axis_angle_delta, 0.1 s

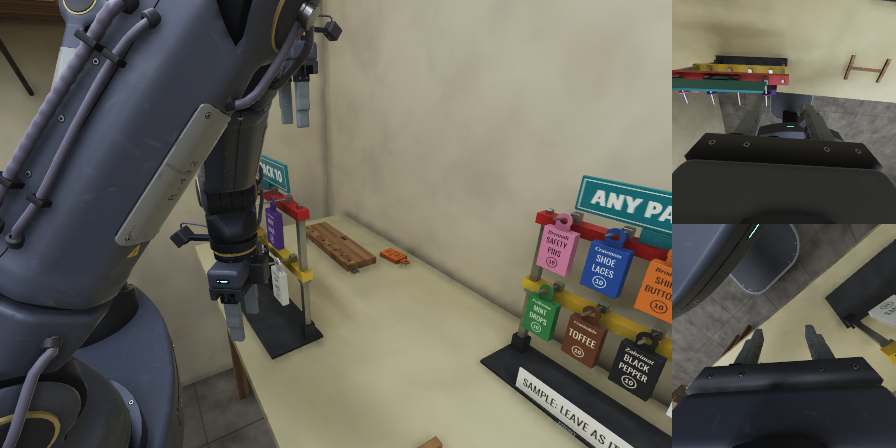R 292 2 198, -1 0 -100, 58 82 0, 60. L 452 120 497, 0 0 -100, 0 -100 0, 60. Base. Camera 196 -488 559, 45 81 -38, 87 -49 -2

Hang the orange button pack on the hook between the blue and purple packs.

right position: 0.0 0.0 0.0
left position: 0.0 0.0 0.0
base: 5.2 -3.0 -0.1
